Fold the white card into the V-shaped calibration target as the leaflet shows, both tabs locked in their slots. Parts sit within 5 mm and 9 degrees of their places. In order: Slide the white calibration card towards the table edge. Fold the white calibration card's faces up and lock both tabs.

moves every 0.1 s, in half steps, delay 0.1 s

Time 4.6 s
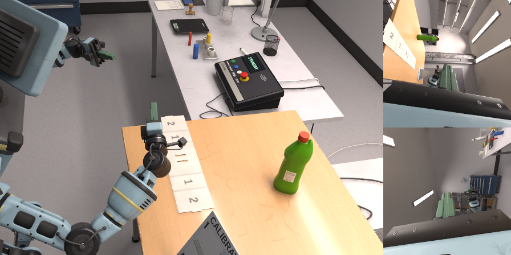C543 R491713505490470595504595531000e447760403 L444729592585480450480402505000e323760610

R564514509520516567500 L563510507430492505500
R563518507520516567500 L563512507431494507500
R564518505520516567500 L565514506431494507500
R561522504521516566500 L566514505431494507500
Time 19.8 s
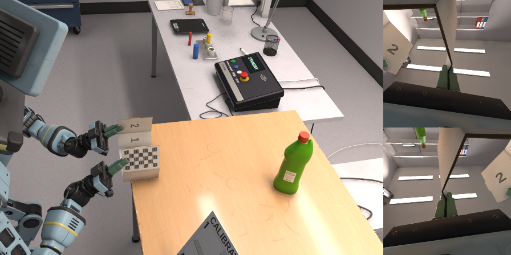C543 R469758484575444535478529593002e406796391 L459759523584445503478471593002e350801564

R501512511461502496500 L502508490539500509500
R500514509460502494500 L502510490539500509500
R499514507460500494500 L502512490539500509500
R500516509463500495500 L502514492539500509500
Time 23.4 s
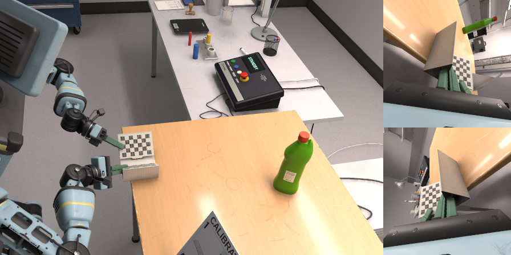C543 R467779493571537560516574435002e442758383 L460780516590537476515423438002e381758601

R498508505489498501500 L502504495515502503500
L502504495514500504500
R499508503495500503500 L502504495511500503500
R498508505495500503500
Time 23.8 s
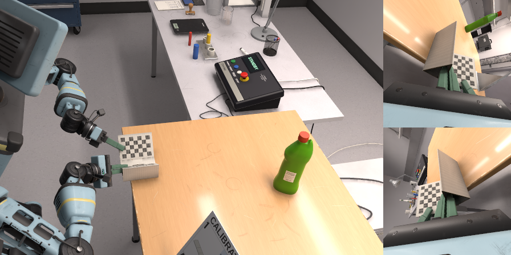C543 R467780493571539558517571431002e444756386 L460781515589540479516429432002e385757599

R498508508 L502504495505500502500
hold
R499506507 L503502494
R506504508 L511500494
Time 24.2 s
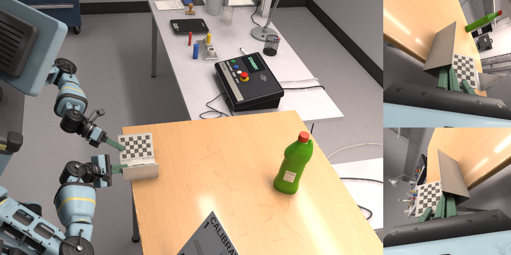C543 R467780493571540558517570430002e444756386 L460781515589541480516430431002e385757599

R516504509499500503500 L520500499501502502500
R532504513 L536500504
R542504516 L545500508
R539504513 L541500505
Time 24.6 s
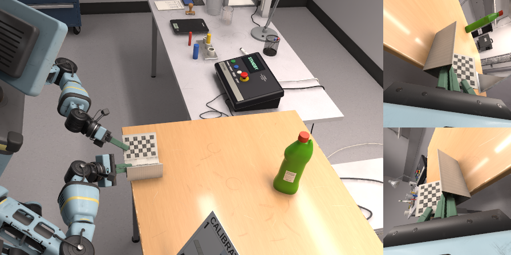C543 R472780495571540558517570431002e445756387 L466781516589541479516430431002e386756599

R528506510499500503514 L529502503502500499514
R513506507 L516502500
R506500503
hold
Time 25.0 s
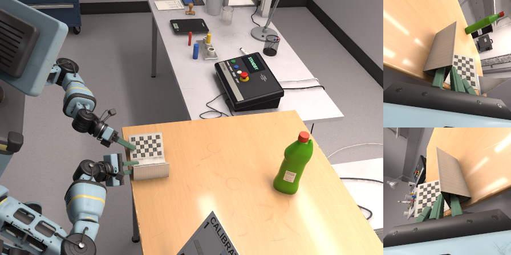C543 R477781496571541558516570431016e446755388 L471781517589540479516430431016e388755598

hold
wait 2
L500500500498500501500
hold
hold
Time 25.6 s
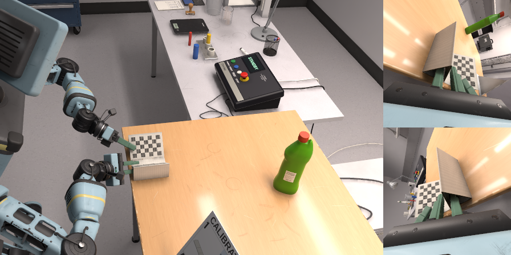C543 R477781496571541558516570430016e446754388 L471781517589541479516430431016e388755598

R485500497 L485500497
R468500492 L468500495
R450498486e495506491 L448498492e489504506
R433496481e493508490 L433496488e486506508
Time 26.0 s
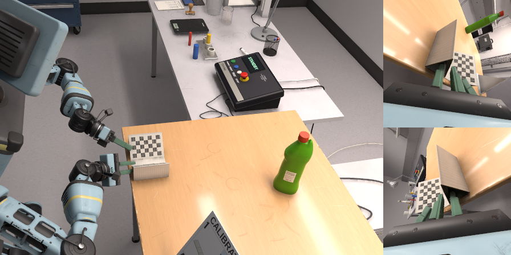C543 R472780495571541558516570430016e445755387 L466781516589541479516430431016e387755598

R422488473e490512490 L419490489
R421484467500500500528e489512488 L415486493500500500528
R438484472 L430484496
R457490482 L453490498
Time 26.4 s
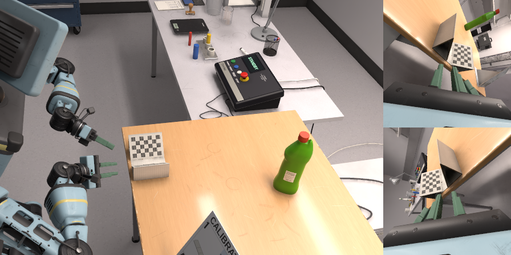C543 R456778489571541558516570431030e443757385 L449779514589541479516429431027e383757600

R479494491 L478496498
R495498498
L499500498
L500500500
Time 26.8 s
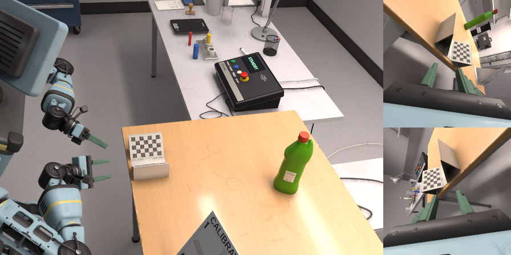C543 R452777487571541558516570431044e443758384 L445778514589541479516430431044e381758601

hold
hold
hold
hold
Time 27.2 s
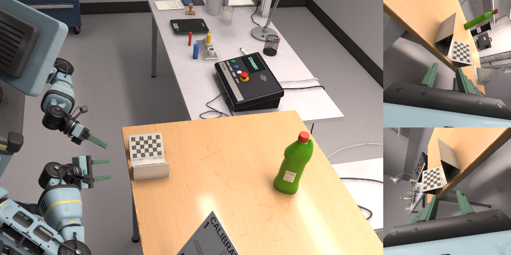C543 R452777488571541558516570431044e443758384 L445778514589541479516430431044e381758601

hold
hold
hold
hold
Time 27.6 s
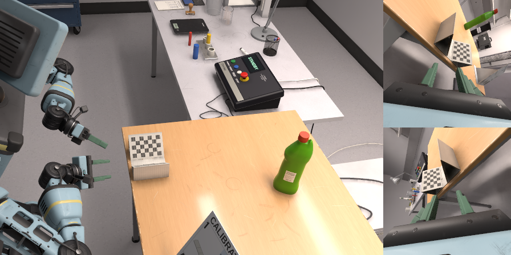C543 R452777488571541558516570431044e443758384 L445778514589541479516430431044e381758601

done
